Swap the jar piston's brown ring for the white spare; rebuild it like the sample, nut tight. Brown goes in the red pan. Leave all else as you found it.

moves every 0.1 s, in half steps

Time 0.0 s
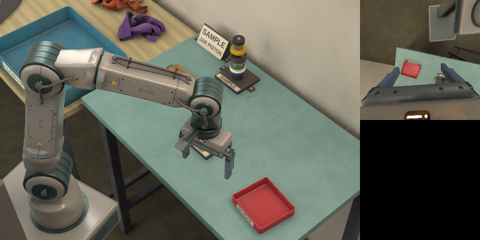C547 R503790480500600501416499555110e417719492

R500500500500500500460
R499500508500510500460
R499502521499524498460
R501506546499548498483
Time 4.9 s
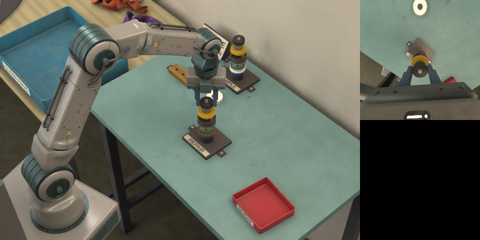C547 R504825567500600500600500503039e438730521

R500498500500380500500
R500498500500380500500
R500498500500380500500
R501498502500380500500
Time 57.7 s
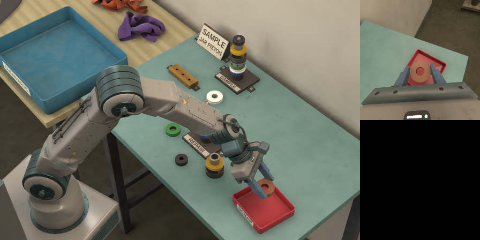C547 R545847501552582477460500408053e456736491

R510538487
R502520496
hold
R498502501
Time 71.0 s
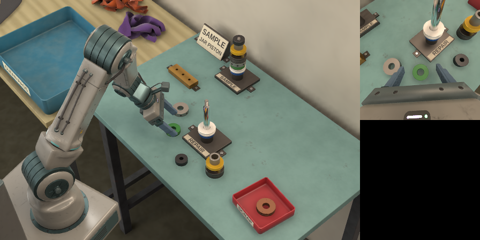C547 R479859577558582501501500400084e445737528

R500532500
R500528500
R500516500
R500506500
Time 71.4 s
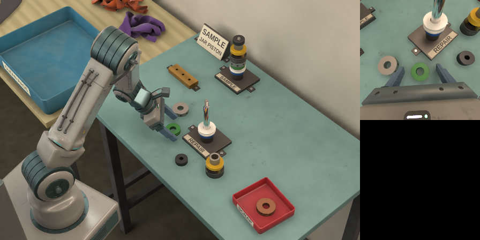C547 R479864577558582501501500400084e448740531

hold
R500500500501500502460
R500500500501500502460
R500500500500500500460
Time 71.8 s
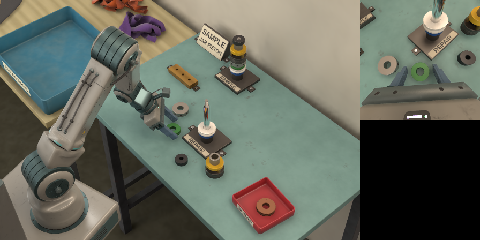C547 R479864577557582501501501400051e448740531

R500500500500500500460
R500500500500500500490
R500500500500500500490
R500496500500500500490
R500482500
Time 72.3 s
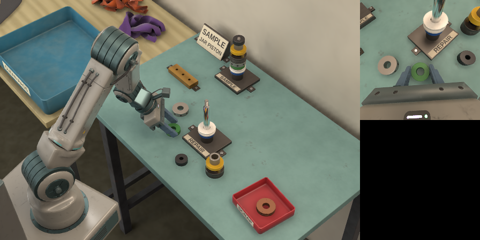C547 R479864577557582501501500400047e448740531

R502462499500502500500
R502430496
R505402496499504498500
R509384492499506498500e436444436
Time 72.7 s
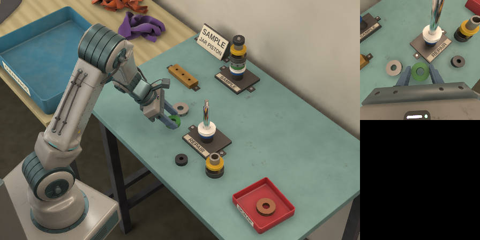C547 R479852576557582500500501400047e440732524

R516380492498506501500
R527382488498506501500
R534386485500506500500
R547394479499506498500
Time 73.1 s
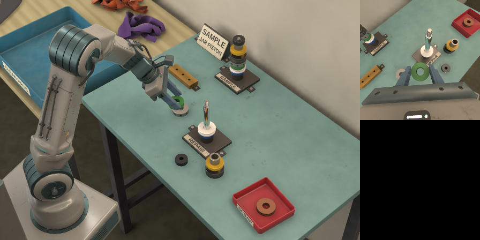C547 R484828574557582498496500400047e427723512

R564404473499506498500
R578426469
R584452467500504500500
R575488471500504500500
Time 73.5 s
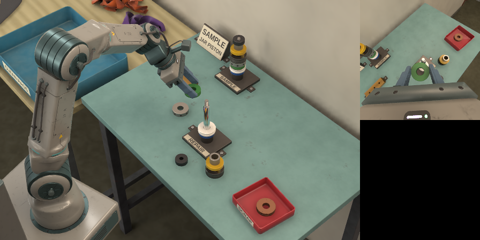C547 R498812569557582496493500400047e423721506

R559514477500504500500
R534524487
R512520495
R500516500
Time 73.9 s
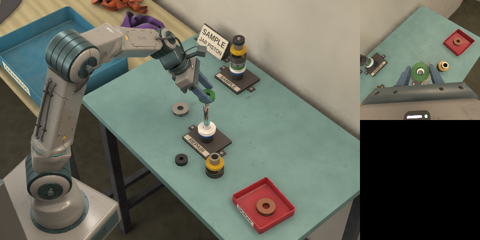C547 R506816566557582495491501400047e428723507

R498512501
hold
hold
hold
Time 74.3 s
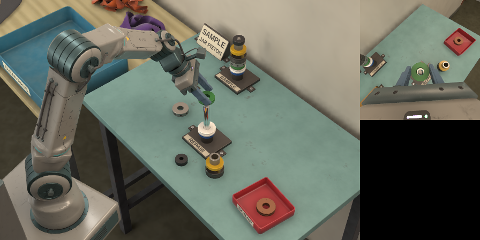C547 R506817566557582495491500400047e429723507

R500510500
R500522500
R501532502e522508505
R500536503e525510505
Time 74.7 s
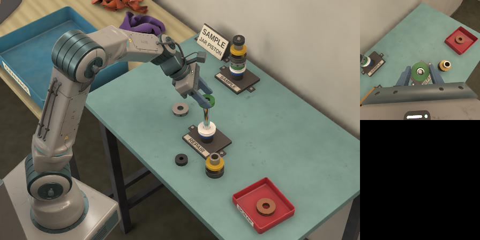C547 R506822566557582495491500400047e431724508

R500542500
R500546500
R498560501
R500586500
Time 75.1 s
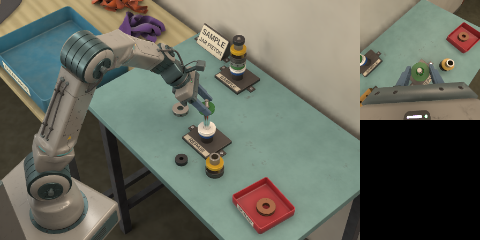C547 R506831566558581495491501400047e436726510

R501598502
R501594502
R501578502
R501560502
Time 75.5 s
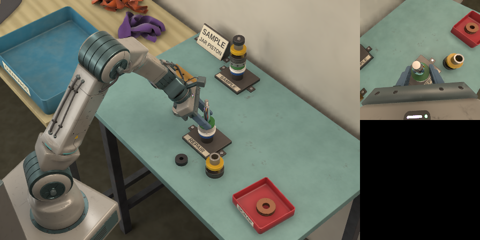C547 R506845566558581494491500400047e444732516

R501544502
R501538502
R501528502
hold
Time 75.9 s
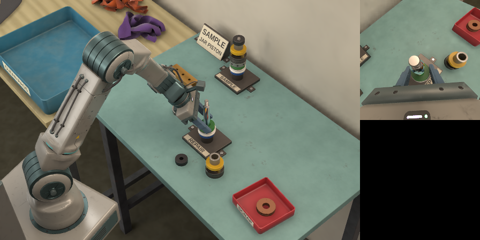C547 R506848566559581494490500400048e447734518

R501522502501500504500
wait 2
R501510502
R501500502501500504537
R501498502
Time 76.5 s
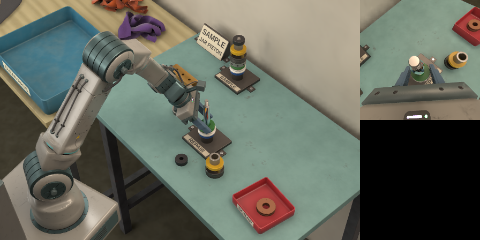C547 R506848566558581495491500400065e446733518

hold
hold
R497500500
R486500502500498500500
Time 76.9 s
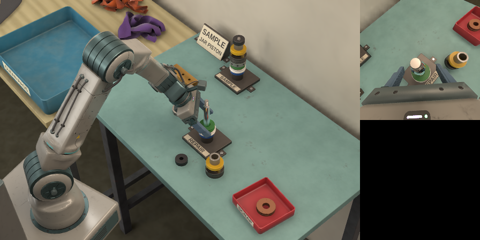C547 R506848566557582495490500400084e446733518

R468500506e493494498
R444500518500494500500
R425502531500492500500
R416504552500492500500
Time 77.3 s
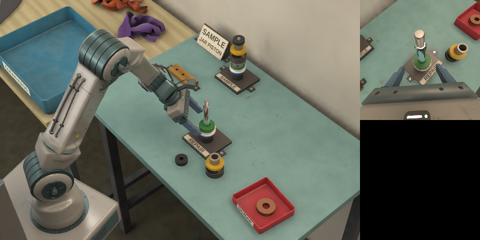C547 R496848569557582497494500400084e443732519

R422508572500492500500
R445512590500490500500
R465518599501490502500
R485522598501492502500
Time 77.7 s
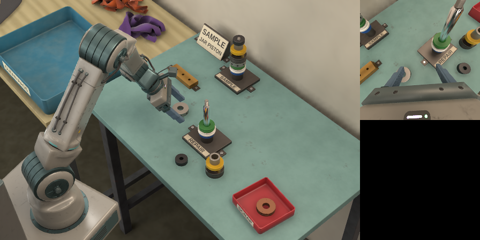C547 R485850583558582500500500400084e443735528

R499528587500492500500e533548553
R506530560500494500500
R507530533500496500500
R503522513
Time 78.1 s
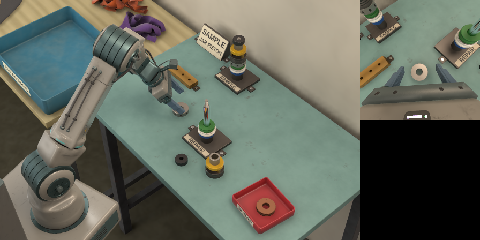C547 R484856599557582502504500400084e448743537

R501518504
hold
hold
hold
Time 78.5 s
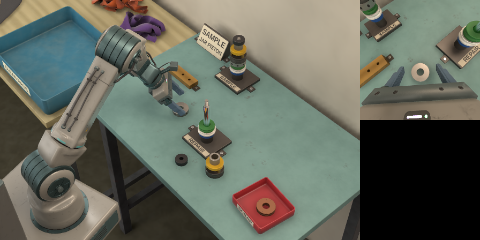C547 R485858599557582503505500400084e449745538

R500514500
R500526500
R500532500
R500528500
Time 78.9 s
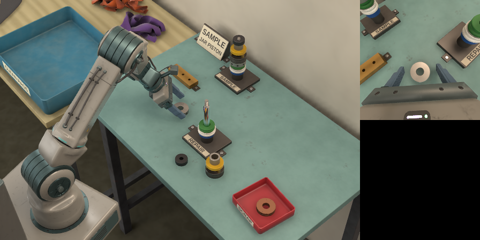C547 R485862599557582503505500400084e450747540

hold
R500508500
hold
R500500500500498500460
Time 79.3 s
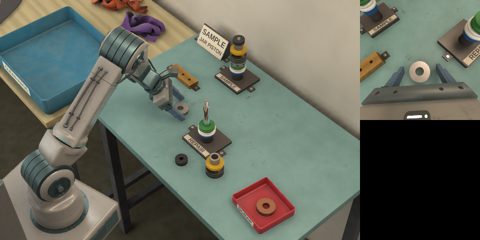C547 R485865599557582503505500400084e451748542

R500498500500498500460
R500498500500500500460
R500500500500500500460
R500500500500500500490
R500500500500500500490
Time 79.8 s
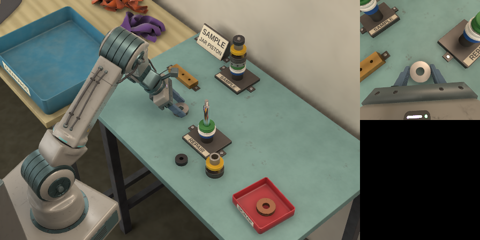C547 R485865599557582503506500400054e451748541

R500490500500500500490
R500476500
R500448497500502500500
R502420493500506500500
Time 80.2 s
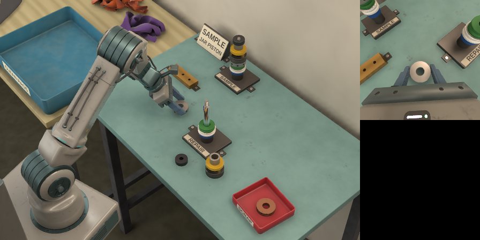C547 R485862599557582503506500400054e449746539

R505396491500506500500e471448449
R508386485500506500500e470448442
R514386476500506500500
R518390469500508500500
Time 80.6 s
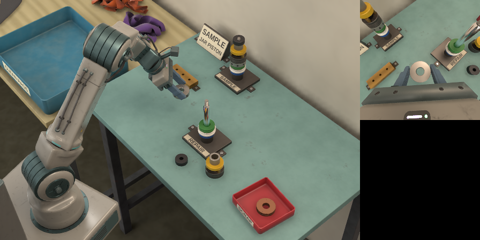C547 R486842597557582501502500400054e443735528

R524396460499508498500
R532402450499506498500
R540414436500506500500
R547426425500506500500
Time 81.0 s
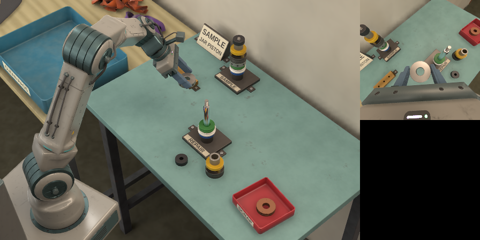C547 R492819587557582498496500400054e434726516

R552446418500506500500
R556468414499506498500
R551492421499506498500
R540512438500506500500
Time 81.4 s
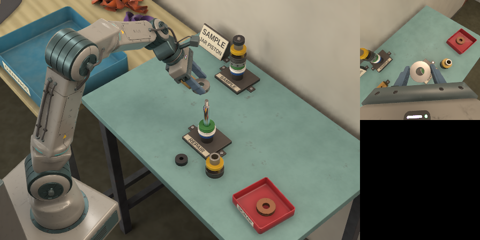C547 R503812571557582496492500400054e428722507

R523520462
R510520484
R502516496
R498512501
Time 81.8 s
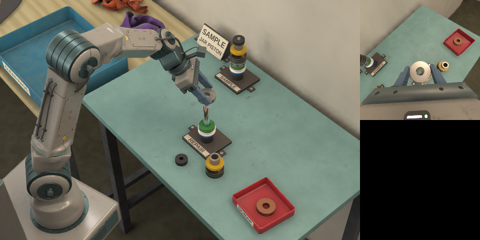C547 R506816566557582495491501400054e429723507

R498506501
hold
hold
R500508503
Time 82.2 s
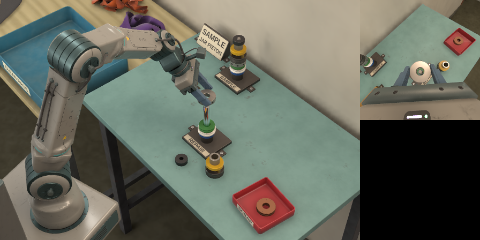C547 R506817566557582495491501400054e429723507

R500520503e518508503
R500530503
R500534500
R500540500
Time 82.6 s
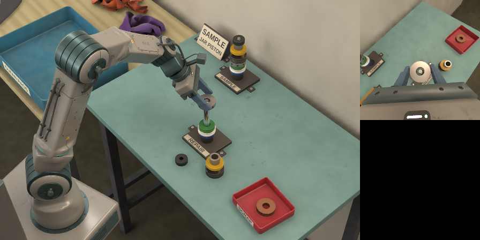C547 R506823566557582495491500400054e433724508

R500546500
R500560500
R501572502
R501574502
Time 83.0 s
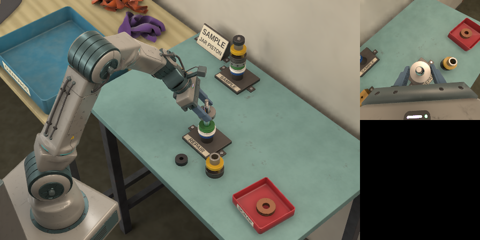C547 R506836566557582495490500400054e439728512

R500566503
R500550503
R500532503
R500512503
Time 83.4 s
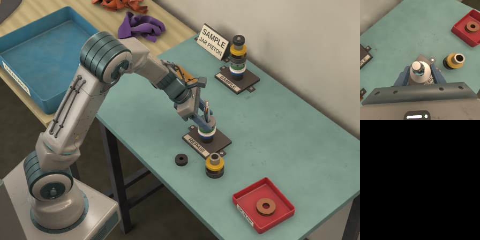C547 R506845566557582494490500400054e445732516

hold
hold
R501500502
R501498502501500502530
hold
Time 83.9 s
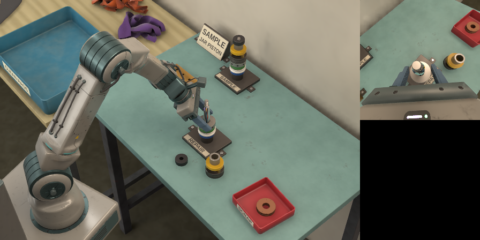C547 R506845566557582495490500400074e445732516

hold
hold
R497500500
R483500501
R463498502500502500500
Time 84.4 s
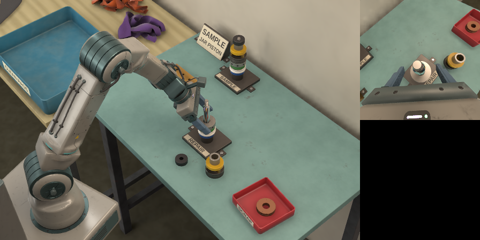C547 R506845566557582495490500400084e445732516

R429496502e473486502
R408494499500504500500
R404492488500506500500
R418486477
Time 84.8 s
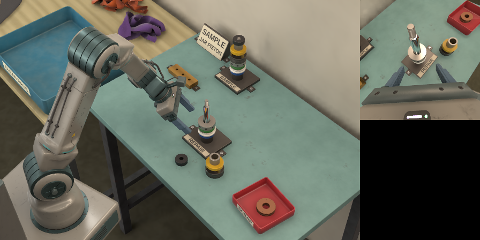C547 R491844566557582494488501401084e437728516

R451482457498504501500
R488480442498504501500
R532480429500506500500
R564480421500506500500
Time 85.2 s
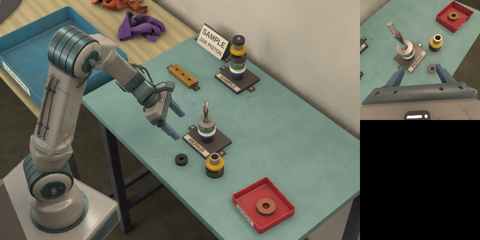C547 R485840555557582491485500401084e428723510

R583482418498506501500
R589490423498506501500
R590502433500506500500
R585514442
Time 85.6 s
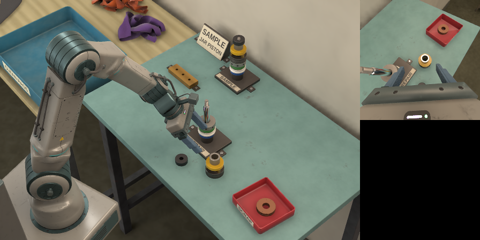C547 R502838540556582489480500402084e430723505

R562522459500504500500e545518489
R535528476e542518494
R514526491
R504520499
